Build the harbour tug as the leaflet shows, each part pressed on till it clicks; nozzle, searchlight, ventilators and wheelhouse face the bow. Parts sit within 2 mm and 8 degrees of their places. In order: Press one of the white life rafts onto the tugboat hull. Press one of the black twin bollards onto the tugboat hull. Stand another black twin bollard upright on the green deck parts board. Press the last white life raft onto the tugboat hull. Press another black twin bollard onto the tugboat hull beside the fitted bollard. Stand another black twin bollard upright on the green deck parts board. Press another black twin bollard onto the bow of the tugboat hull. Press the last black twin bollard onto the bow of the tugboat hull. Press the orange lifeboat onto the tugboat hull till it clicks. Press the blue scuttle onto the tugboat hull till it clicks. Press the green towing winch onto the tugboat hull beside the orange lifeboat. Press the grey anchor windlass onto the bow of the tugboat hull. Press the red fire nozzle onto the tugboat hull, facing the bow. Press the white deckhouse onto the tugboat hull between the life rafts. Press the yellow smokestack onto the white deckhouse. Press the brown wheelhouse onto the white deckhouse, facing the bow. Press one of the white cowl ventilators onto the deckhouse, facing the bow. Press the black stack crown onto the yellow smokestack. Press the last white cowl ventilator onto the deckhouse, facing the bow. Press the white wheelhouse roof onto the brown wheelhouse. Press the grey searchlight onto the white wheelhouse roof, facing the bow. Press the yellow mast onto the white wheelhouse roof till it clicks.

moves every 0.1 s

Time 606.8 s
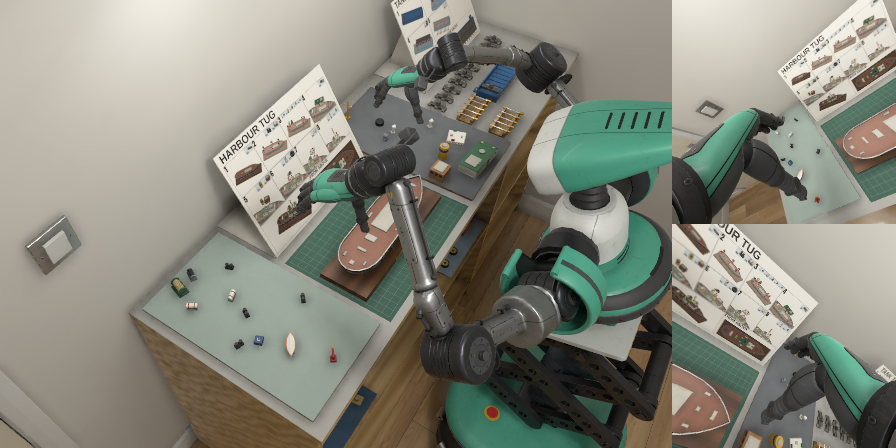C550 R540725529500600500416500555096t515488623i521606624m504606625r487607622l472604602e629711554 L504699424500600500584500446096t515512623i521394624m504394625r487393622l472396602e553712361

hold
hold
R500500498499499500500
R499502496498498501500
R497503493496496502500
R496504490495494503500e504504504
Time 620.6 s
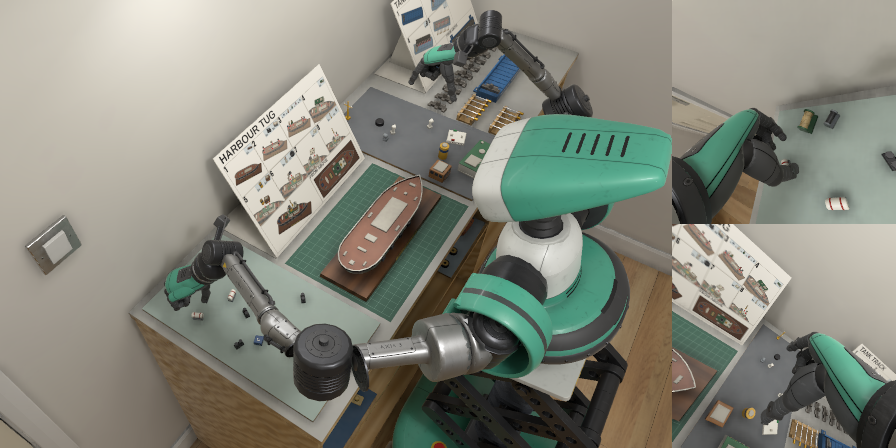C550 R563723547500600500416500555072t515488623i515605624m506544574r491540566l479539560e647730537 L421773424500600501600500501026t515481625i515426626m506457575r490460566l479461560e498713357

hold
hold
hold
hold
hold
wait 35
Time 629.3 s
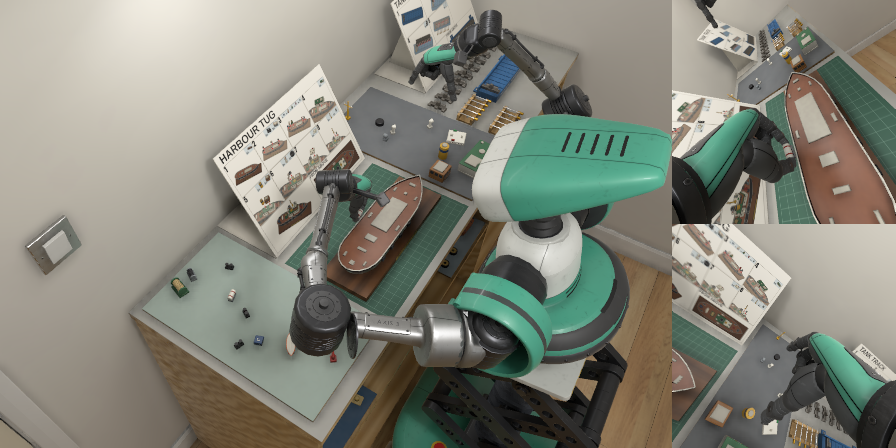C550 R563723547500600500416500555072t515488623i515605624m506544574r491540566l479539560e647730537 L516760478500600499459499409011t515472624i515437625m507455562r490458556l478458551e497709376

L523509517500510499500
L511506508
L504503503501501500500
L501500500t504475492r500499500
hold
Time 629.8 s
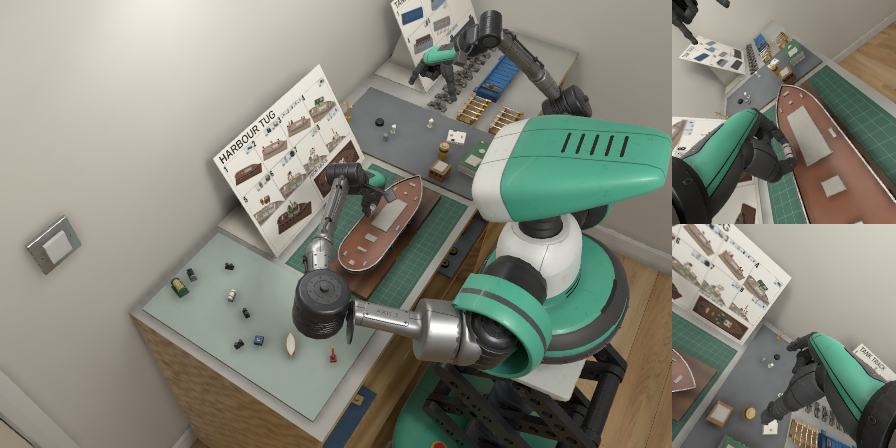C550 R563723547500600500416500555072t515488623i515605624m506544574r491540566l479539560e647730537 L524763484500600500447500415011t515472624i515437625m507455562r490458556l478458551e497711383

hold
hold
hold
hold
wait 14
Lt501475491
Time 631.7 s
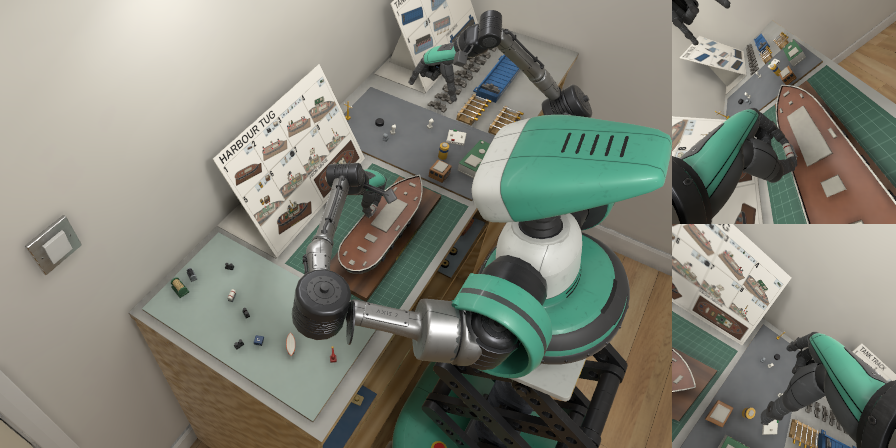C550 R563723547500600500416500555072t515488623i515605624m506544574r491540566l479539560e647730537 L524763484500600500447500415011t516472624i515437625m507455562r490457556l478458551e497711382

hold
hold
hold
hold
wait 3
L499501500500502500500
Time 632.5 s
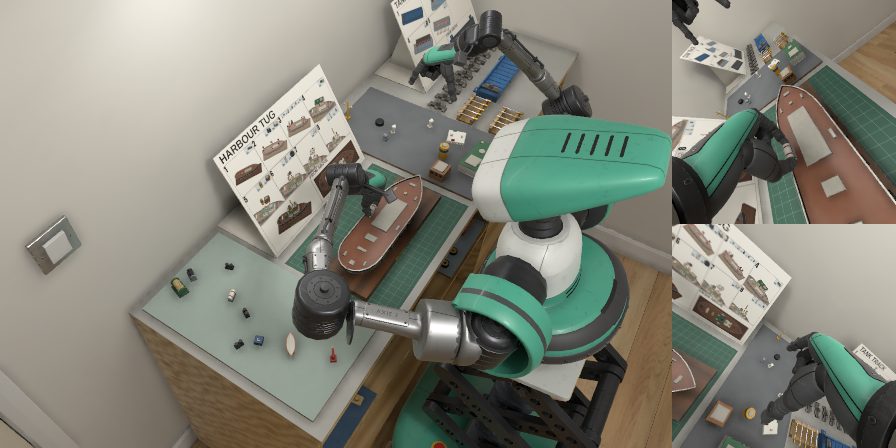C550 R563723547500600500416500555072t515488623i515605624m506544574r491540566l479539560e647730537 L524763484500600500447500415011t515472624i515437626m507455562r490457556l478458551e497711382

L498503500499504501500
L498504500499504501500
L499503500
L499503500500501500500
L500504500
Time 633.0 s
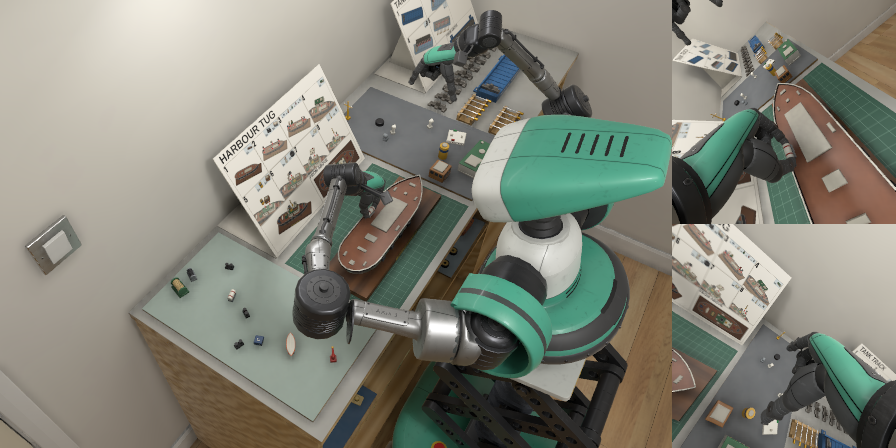C550 R563723547500600500416500555072t515488623i515605624m506544574r491540566l479539560e647730537 L523764484499600499443499418011t515472624i515437626m507455562r490457556l478458551e497712384

L500504500
L501505500
L500506500
L500507500
L500509500
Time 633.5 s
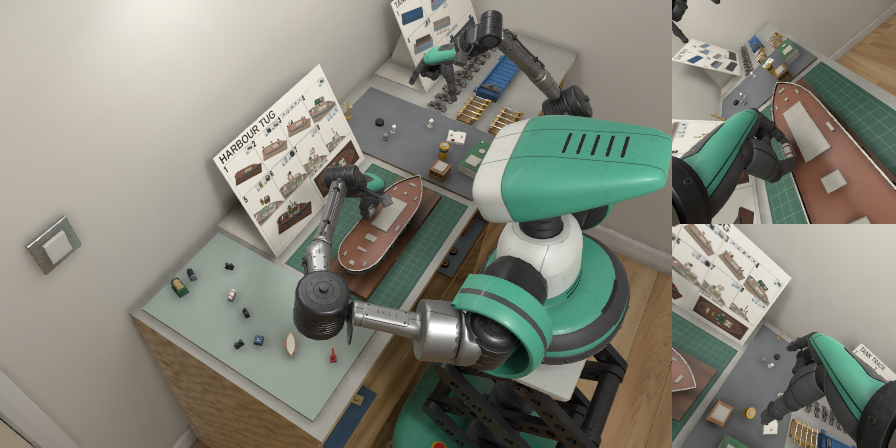C550 R563722547500600500416500555072t515488623i515605624m506544574r491540566l479539560e647730537 L523766485499600499443499418011t515472624i515437625m507455562r490457556l478458551e497713384

L500511500
hold
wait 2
L499506499t501487497i502512496
L499502498t500499500i500500501
L499500498t500501500i500499500
